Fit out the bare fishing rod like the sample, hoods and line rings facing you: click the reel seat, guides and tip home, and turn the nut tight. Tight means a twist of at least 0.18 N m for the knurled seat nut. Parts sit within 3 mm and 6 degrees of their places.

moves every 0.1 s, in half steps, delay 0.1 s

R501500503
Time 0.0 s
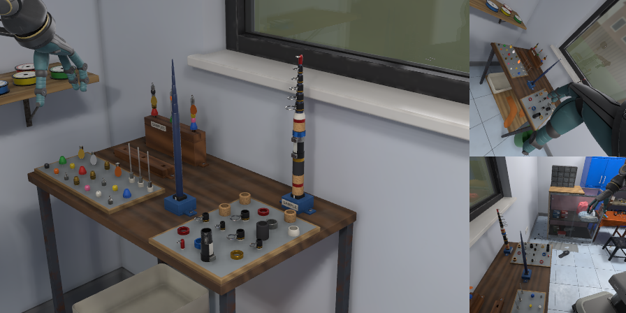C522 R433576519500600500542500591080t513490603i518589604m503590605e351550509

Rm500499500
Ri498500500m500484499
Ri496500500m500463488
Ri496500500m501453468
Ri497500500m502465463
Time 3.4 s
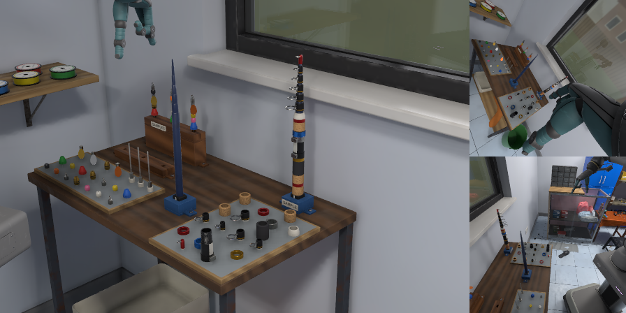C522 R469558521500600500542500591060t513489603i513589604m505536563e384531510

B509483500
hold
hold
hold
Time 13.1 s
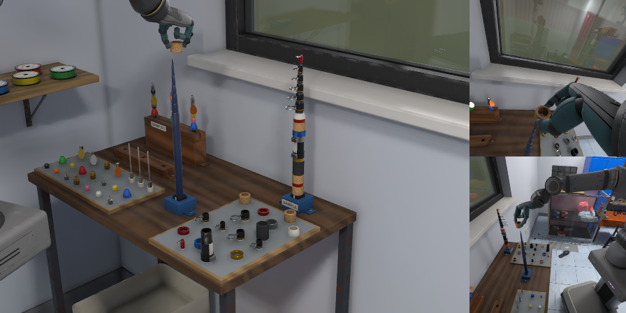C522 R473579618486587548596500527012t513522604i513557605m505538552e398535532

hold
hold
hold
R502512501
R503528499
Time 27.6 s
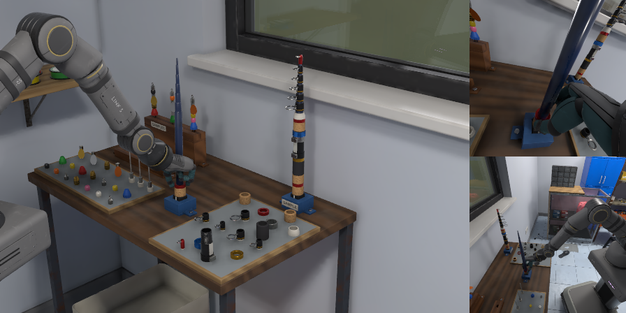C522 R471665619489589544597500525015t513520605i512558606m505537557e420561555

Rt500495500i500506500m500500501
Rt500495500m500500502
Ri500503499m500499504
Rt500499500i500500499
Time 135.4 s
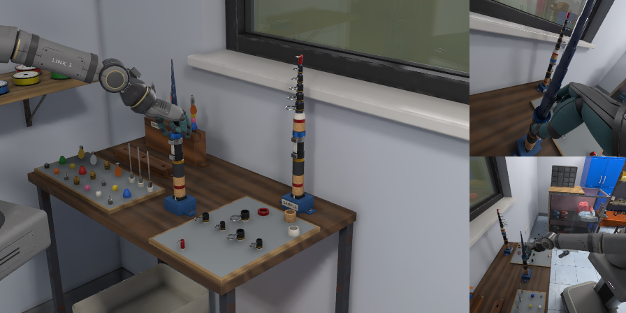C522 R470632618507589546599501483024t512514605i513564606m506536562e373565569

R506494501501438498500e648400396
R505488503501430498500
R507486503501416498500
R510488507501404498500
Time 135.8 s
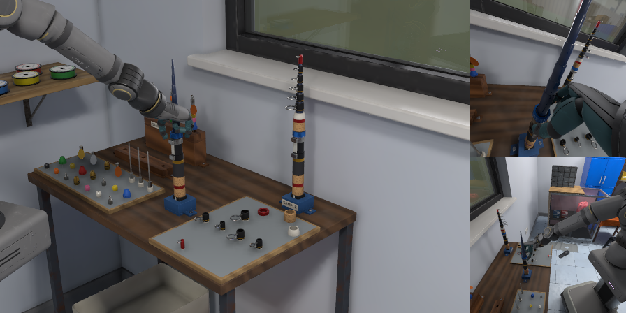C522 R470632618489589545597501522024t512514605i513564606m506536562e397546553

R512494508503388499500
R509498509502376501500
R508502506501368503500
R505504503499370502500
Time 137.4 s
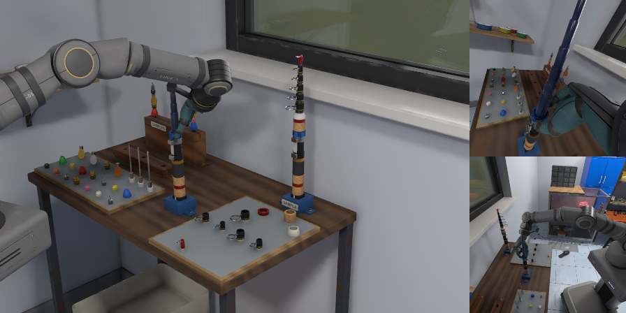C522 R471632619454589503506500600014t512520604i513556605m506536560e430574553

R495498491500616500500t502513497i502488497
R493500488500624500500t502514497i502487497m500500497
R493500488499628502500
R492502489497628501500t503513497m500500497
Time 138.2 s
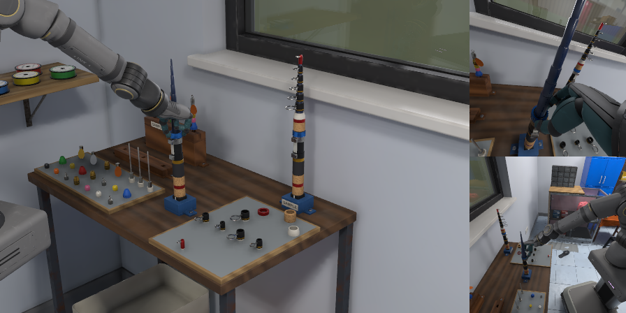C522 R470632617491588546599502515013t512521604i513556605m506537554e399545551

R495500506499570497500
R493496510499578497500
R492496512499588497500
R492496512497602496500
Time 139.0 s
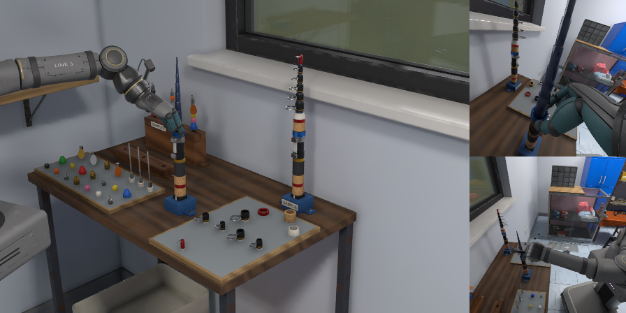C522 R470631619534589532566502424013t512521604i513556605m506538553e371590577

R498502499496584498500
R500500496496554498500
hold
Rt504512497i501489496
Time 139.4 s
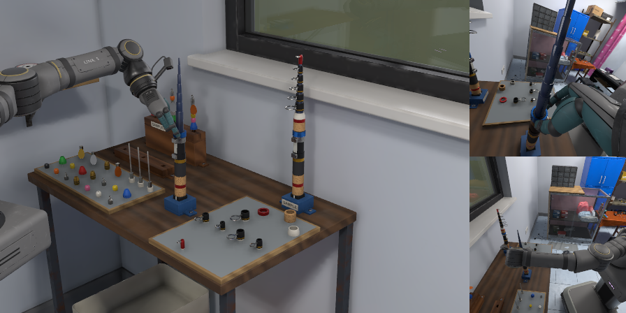C522 R470631619546588508516501401013t512521604i513556605m506538553e394593577

Rt503507499i500493498
Rt502506499i500495499m500500501
hold
Rm500500502
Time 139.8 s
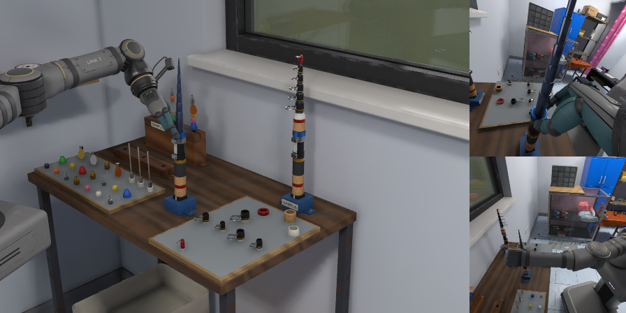C522 R470631619546588507514500401014t513520604i512556605m506538553e397594577

Rt501505499
Rt500502500i500498500m499500500
R501500498500498500500t500499500i500501500m500500499
R501500498500496500500t500499500
R500500500500494500500t500498500i500502500
R500500500500476500500t500498500i500502500
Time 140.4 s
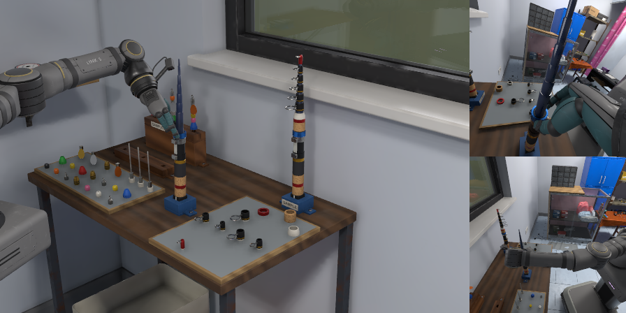C522 R470632618546588507515500401015t513519605i512558606m506537554e396594577

R501500498500452500500t500495500i500505500
R501498494500428500500t500494500i500506500m500499504e369494504
R503498490500404500500t500496500m500500505
R507498490500384500500t500499500m500500505
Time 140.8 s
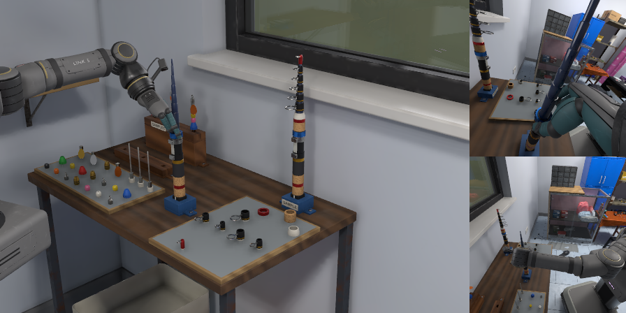C522 R470632619544589515532500405021t513516604i512562606m506537553e382593578

R507498490501378498500m499500505
R507500490499382497500e482358460
R509502491499396497500m500500503e542334449
R508502493499416497500
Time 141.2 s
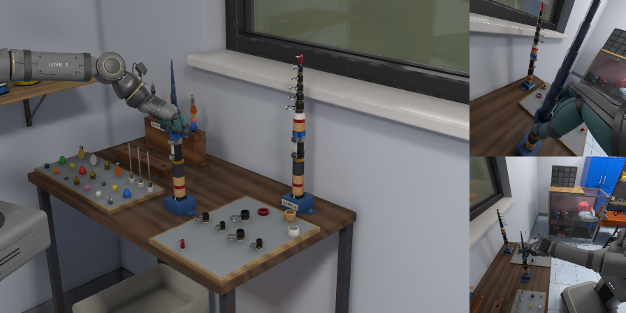C522 R470632619524589540584502446024t513514604i512565606m505537560e368578574

R506500496501430498500m500500501
R504498500501436498500e648374401
R505492503501436498500e652406393
R505486503501428498500e629446407
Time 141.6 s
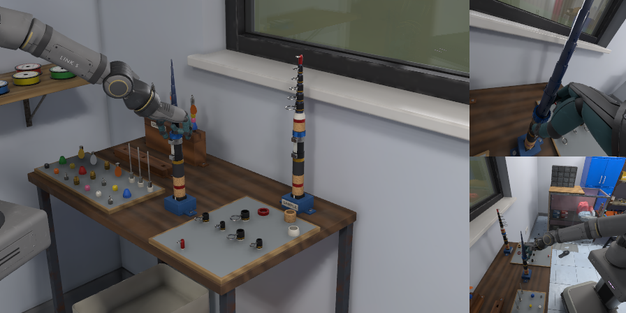C522 R470633618499589546600502499024t513514604i512565606m505537562e386552561

R507486503501420498500
R509490504503412499500
R509496509503398499500
R509500509502382501500
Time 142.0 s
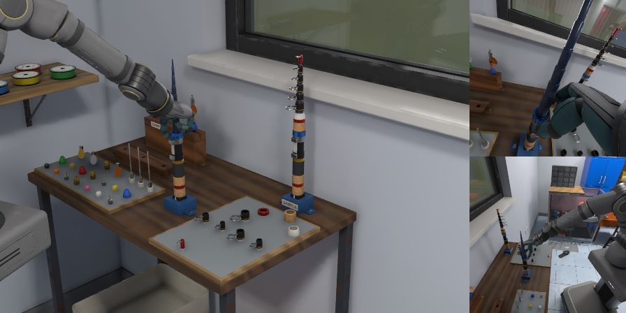C522 R470632618480589542591500542024t513514604i512565606m505537562e405546549

R507502508500372500500
R505504504499370502500
R502504501499384502500
R501506498496404503500t500501500i501497500
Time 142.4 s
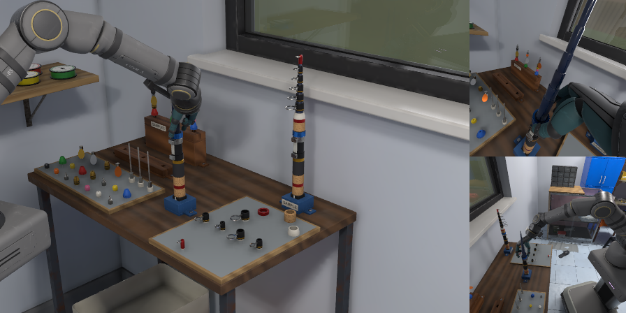C522 R471631620458589519540499592024t513514604i512565606m505537562e420558552

R499504497497434501500t500505500i501493500
R497504496499462502500
Rt500505500i500493499
R498500499500494500500t500504500i500493500
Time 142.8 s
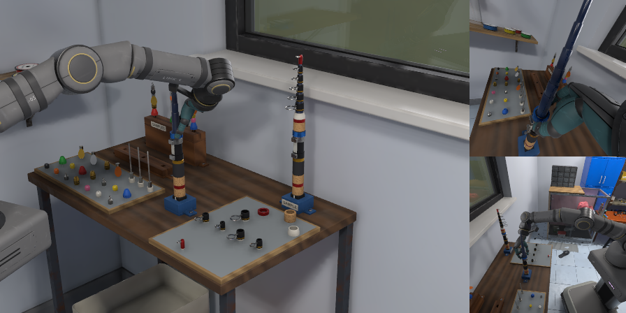C522 R471631619454589498496500600020t513516605i513561606m505537562e432577553

R500500500500498500500t500504500i500498500
R500500500500500500500t500503499i500496499
R501500498500518500500t501507498i501492497m500500498
R501500498500544500500t501511497i502487496m500500497
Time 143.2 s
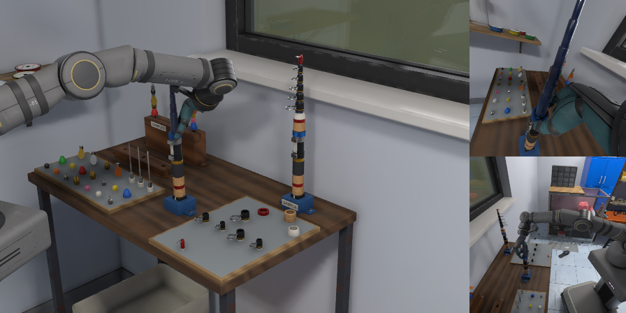C522 R471632619454589496492500600015t513519605i513558606m505537562e433579553

R498498495500574500500t501512497e434380495
R496498494500600500500t501513497i501488497m500500497
R495498491500616500500t501513497i501487496
R494500488500624500500t502513497m500500497
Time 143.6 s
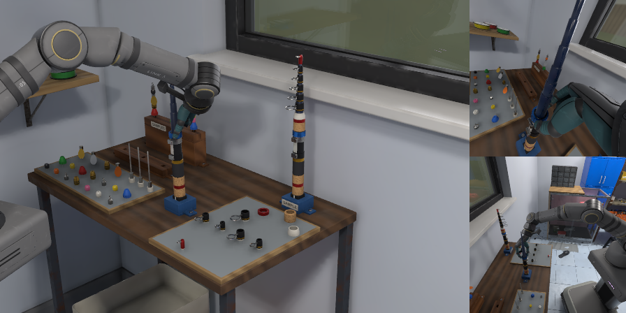C522 R471632619455588514529500596014t512520604i513556605m505537559e423562552

R493500488498626499500
R490500489497628501500m500500497
R490504489497616501500e410470512
R493506492497596501500e393504551
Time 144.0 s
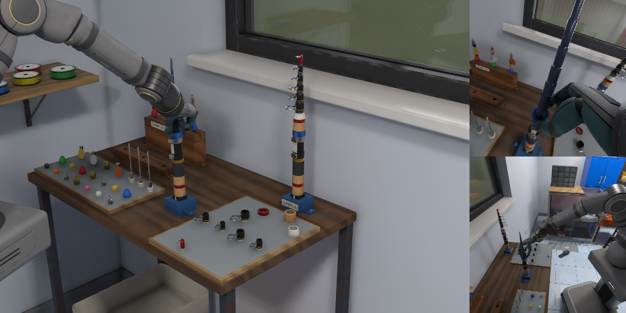C522 R471632619477588540587500550014t512520604i513556605m505537556e408546548

R495506497498576499500m500501498
R496502503501566498500
R495500506499566497500
R494496508499574497500
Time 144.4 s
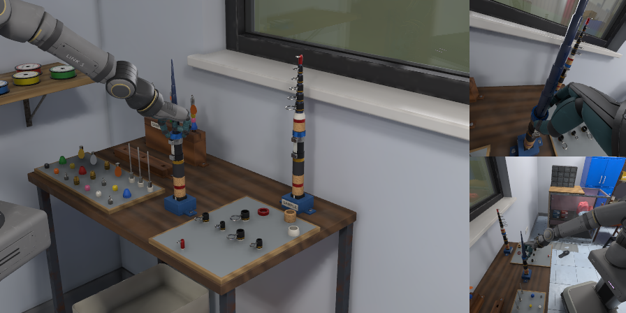C522 R470632617498588547600502500014t513520604i513555605m505538553e387550560

R493496510499584497500
R492496512497598496500
R493498510496612498500
R494500508496620498500
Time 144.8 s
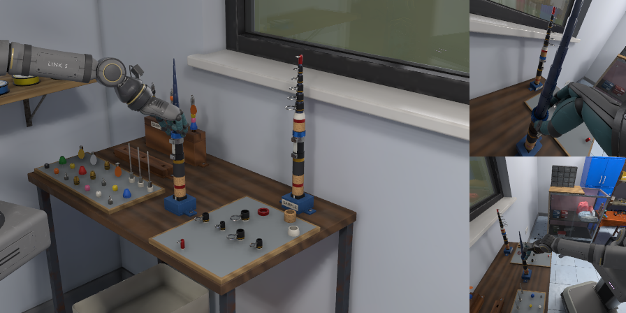C522 R470632618517588544592502461014t512520604i513555605m505538553e367579574

R496502505496620498500
R497502501496608498500
R498502499496588498500
R499502497496560500500
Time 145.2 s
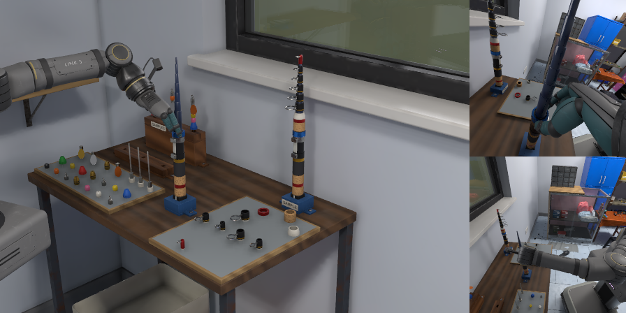C522 R470632619542588519539502408014t511520604i513555605m505538553e382593578

hold
R498500495497512501500
hold
R499500497
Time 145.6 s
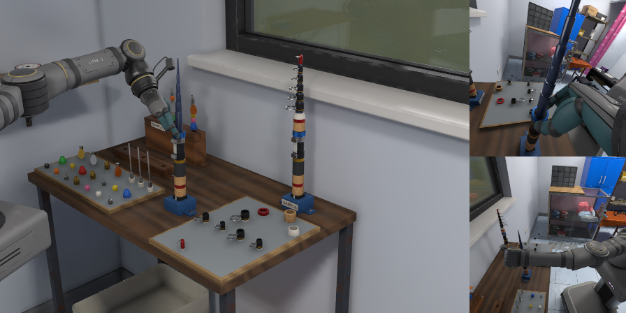C522 R470632619546588506513500401014t512520604i513555605m505538553e399594576

hold
Rt503513497i502489497
R501500498t501506499i500495499
R501500498500498500500t499500500i499500500
R501500498500496500500t500499500i500501500
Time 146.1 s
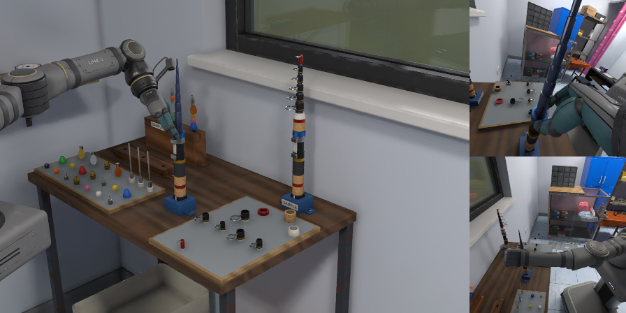C522 R470632619546588506513500401015t512519604i513556605m505538553e399594576

R501500498500496500500t500498500i501501500
R503500499500480500500t500498500i500502500
R504500497500458500500t500497500i500503500
R500498496500436500500t500496500i500506500m500499504
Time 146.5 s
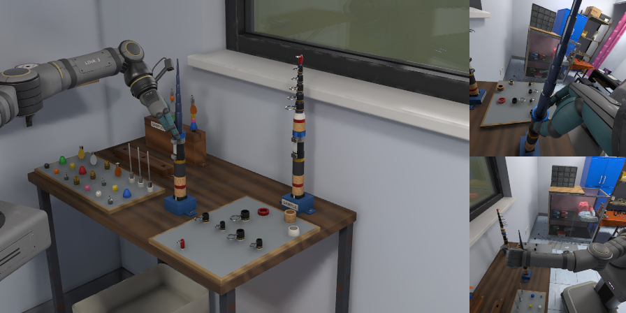C522 R470632619546589509520500402018t512517604i513558605m505538553e395594577

R502498492500416500500m500499506e367486495
R503498490500402500500t501499500m500499506e375466482
R504498491499404497500m500500505e408456480
R504498491499420497500t501503500i500498500m500500504
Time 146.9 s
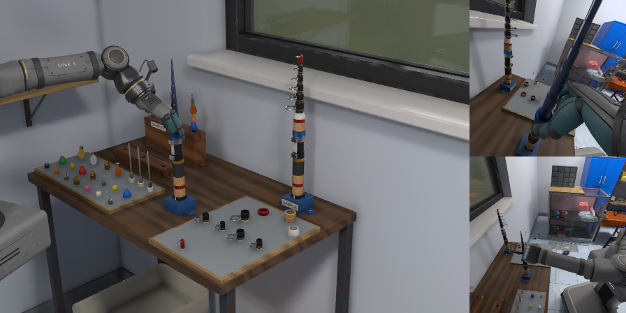C522 R470632619536589528559501419023t512514604i513564605m505537558e374591577

R505498494499448497500t500506500i500495500
R504498497501472498500
Rt500504500i500495500
R500500500500496500500t500504500i500495500
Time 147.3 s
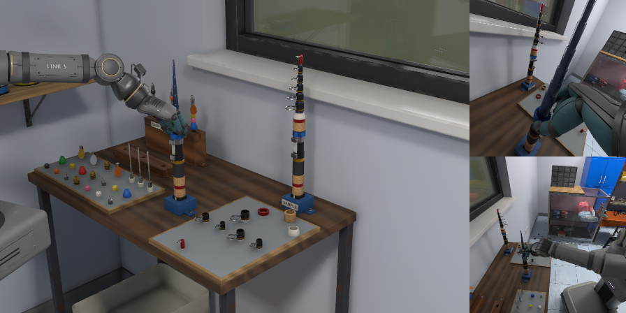C522 R470632618525588540585500447016t513519604i513560605m505536562e366583574

Rt500501500i500498500
R500500500500504500500t501506499i501494499m500500499
R499500502500528500500t501511497i502489497m500500497
R498500504500558500500t501513496i502487496
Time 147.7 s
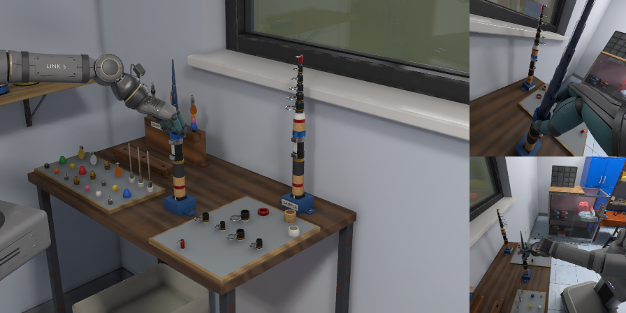C522 R470632618524588540585500448015t513519605i513558606m505536562e366582574

R497500505500588500500t501512497m500500497
R499500506500606500500t502514497i501487496m500500497
R500500504500600500500
R499500502500584500500m500500497
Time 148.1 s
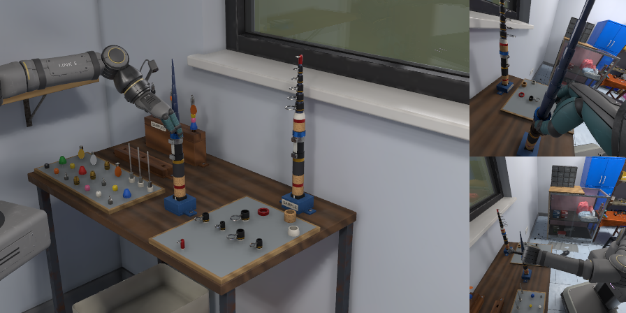C522 R470632619541589522548500412014t512520604i514557605m505537558e375592577

R501500498500552500500
hold
Rm500500498
hold
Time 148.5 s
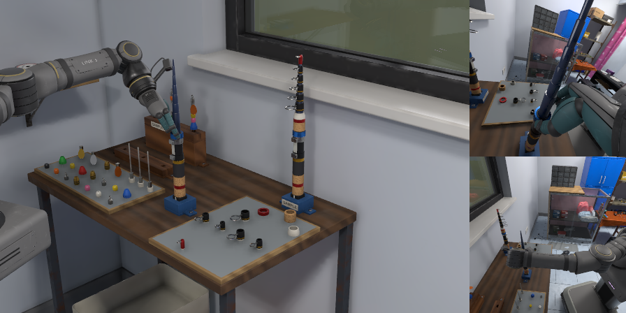C522 R470632619546588509519500402014t512520604i513557605m505537555e393594578

hold
Rt501508499i500493499
R500500500500498500500t500501500i500499500m500500501
Rt500499500i500501500
R500500500500494500500t500498500i500501500
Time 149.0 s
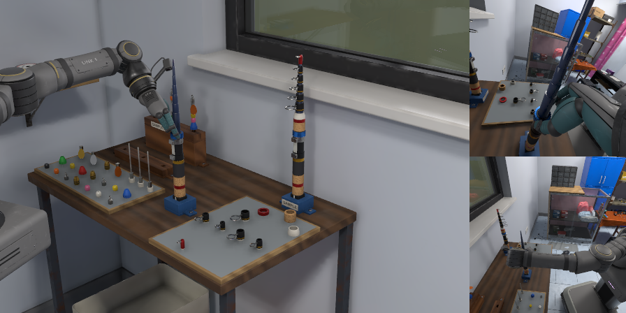C522 R470632619546588509520500402015t512520604i513558605m505537554e393593577

R501502498503476493500t500498500i500502500
R500502496505454485500t500498500i500502500e380516500
R499502493511430477500t500494500i500506500m500500503
R500500491518412473500m500500505
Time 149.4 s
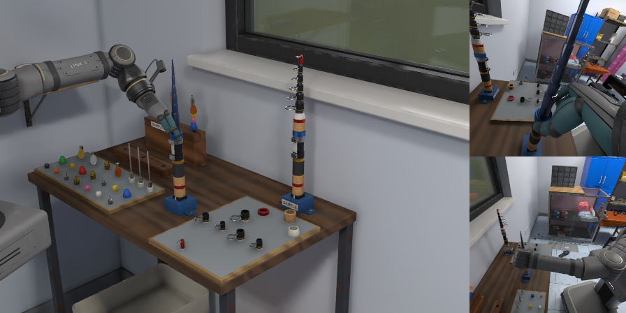C522 R470633619547586519536501407019t512517604i513561605m505537555e383594578

R502498487520410472500t501496500m500500505
R502498486516430477500i500502500m500500504
R503498488512450484500m500500503
R505500494509464491500
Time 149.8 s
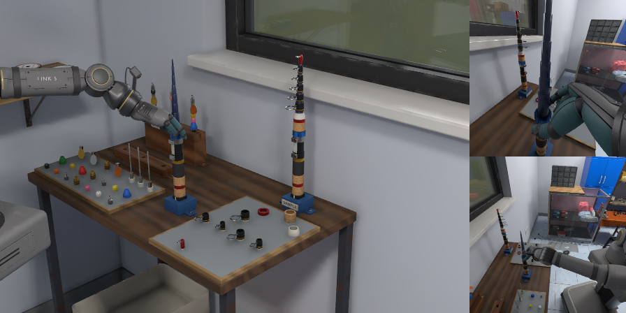C522 R470632618542575550576501435026t513513604i513566605m505536561e361591574

R504500497510468494500e506424487
R505504494509470495500
R507508490509470495500
R506514487506472496500
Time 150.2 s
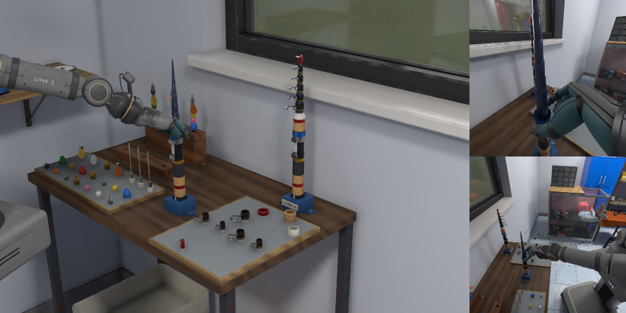C522 R470633618534571562587501451026t513512604i513566605m505536562e361578572

R505500494510466494500
R503486504515458492500
R501478512521450493500
R499486511522448495500
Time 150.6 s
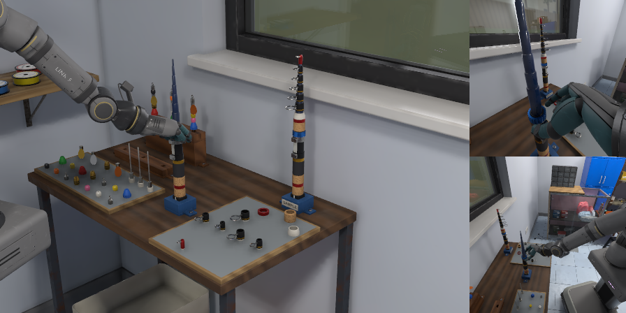C522 R471634616523566571595500470026t513512604i513566605m505536562e387550560

R502496505519448498500
R505500503520442501500
R508504502522430504500e600518459
R509506500528422507500
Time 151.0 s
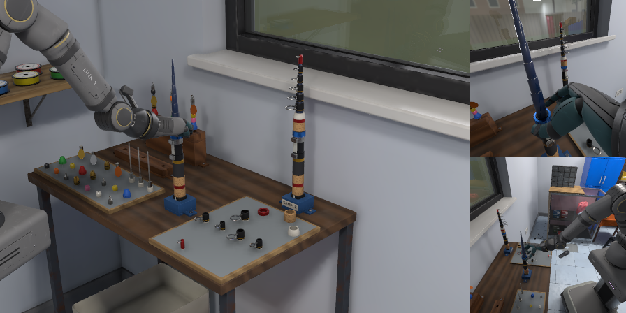C522 R471632618499556583600499502026t513512604i513566605m505536562e405546549

R511510501530412512500
R511512501530402517500
R511516501526404519500
R508518497519418520500
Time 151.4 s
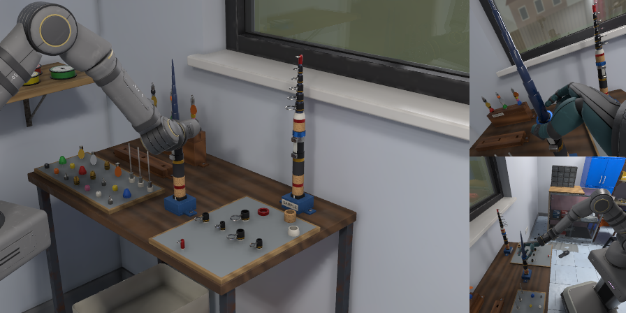C522 R471631619453539579585498552026t513512604i513566605m505536562e424554544

R504516497510442516500t500505500i500495500
R497510501
R496506503501488503500t500505500i500495500
R496502505t500504500i500495500
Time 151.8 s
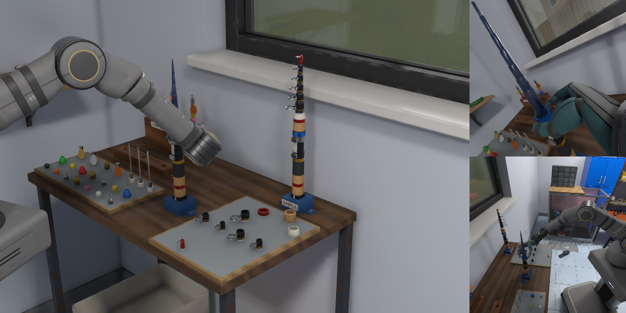C522 R471633619427530561564500577020t513516605i513562605m505536562e435570544

R496502505t500504500i500495500
R495500506t500504500i500495500
R493500505t500502500i500499500
R493500505t501513497i502487496m500500499
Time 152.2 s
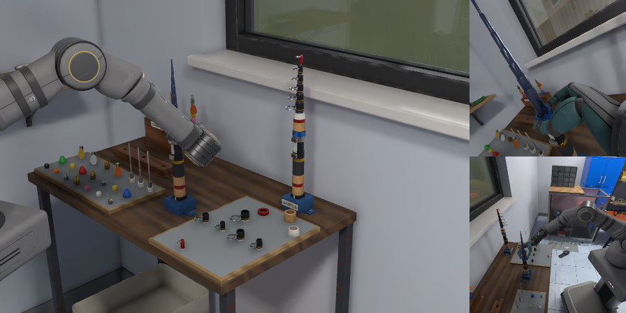C522 R470633619426530561564500577015t513519605i513558606m505536562e435571545

R493500505t502526491i504474489m500500497
R495500506t504535484i506466482
Ri506468483m500500497
Rt504533484i506470484m500500498
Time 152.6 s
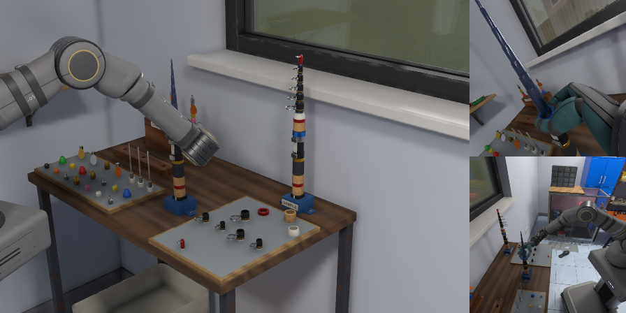C522 R469633620426530561564500577008t514523604i513552604m505537558e435570545

Ri506471485m500500498
R500498500m500500498
Rt503531485m500500498
hold
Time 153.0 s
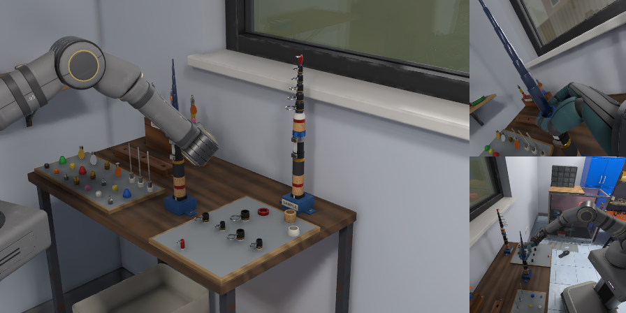C522 R469633621426530561564500577007t514525603i513552604m505538556e435570545

hold
hold
R500498500m500499499
R500496500
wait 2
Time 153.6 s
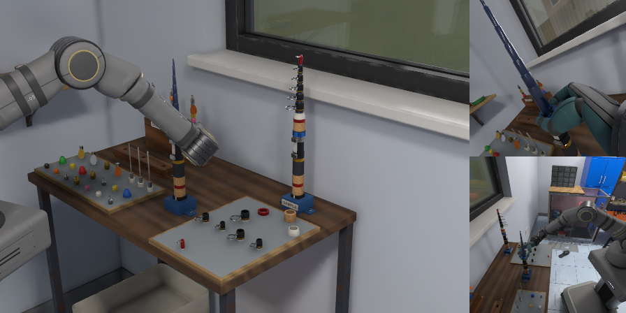C522 R469633621426530561564500577007t514525603i513551604m505539554e435570545

hold
R500498500500514500500
R500498500500528500500
R498498499500540500500
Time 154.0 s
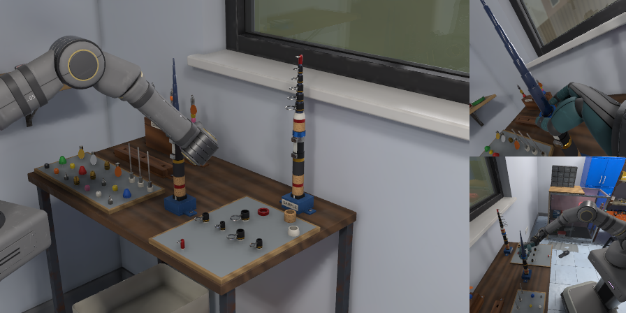C522 R469633621427530562565500576007t514525603i513551604m505539554e434570545

R498498499500542500500
R499498497499544502500
R499500497497544501500e470462501
R498500499498544499500
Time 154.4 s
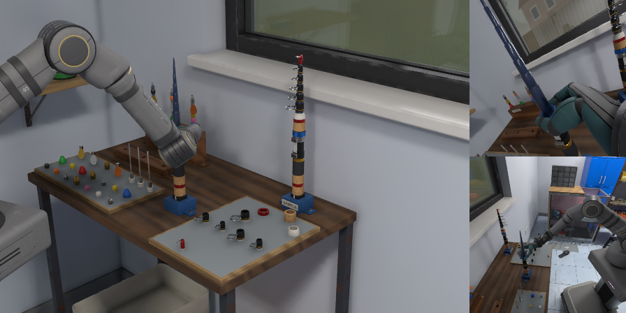C522 R469633621445529578582500558007t514525603i513550604m505539554e431562543

R498500499498542499500
R498500499500542500500
R500500500499542502500
R500500500500544500500
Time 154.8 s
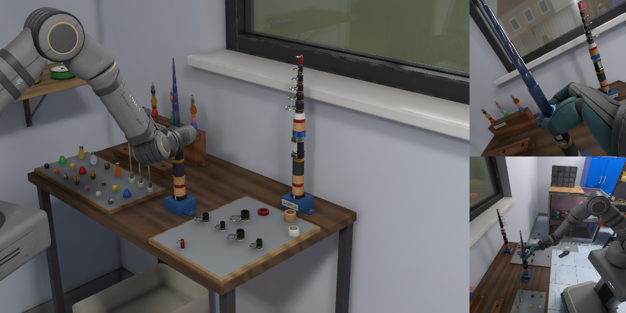C522 R470633621467529590594500535007t514525603i513550604m505539554e426557544

R500500500500544500500
R498500499500544500500
R501498498499544502500
R501498498499544502500
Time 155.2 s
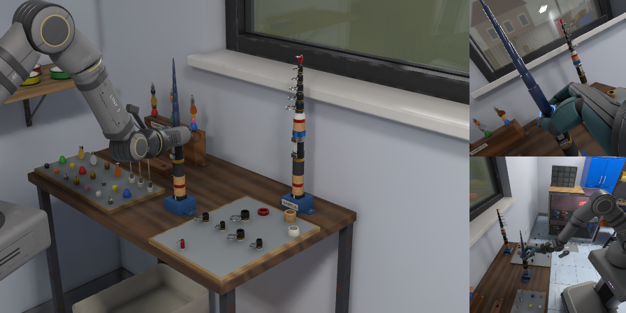C522 R470633622488529595599500513007t514525603i514550604m505539554e421554547

R501500498500542500500
R501500498500530500500t502532485m500499499
R500500500
hold
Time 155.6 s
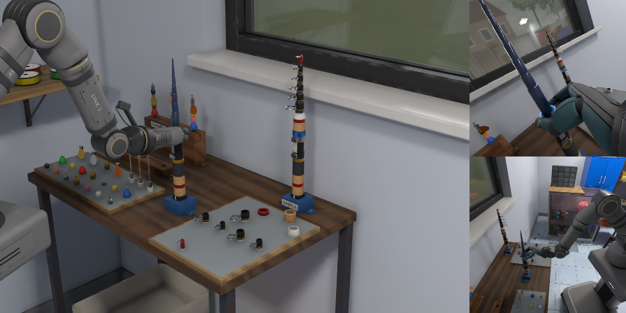C522 R471633621511529595599500488007t514524603i514549604m505540553e416553550

hold
Ri505475486m500498500
Rt502525490i504481491m500499500
R501500498t500509498i501493498
Rt500499500i500501500m500500501
Rt500499500
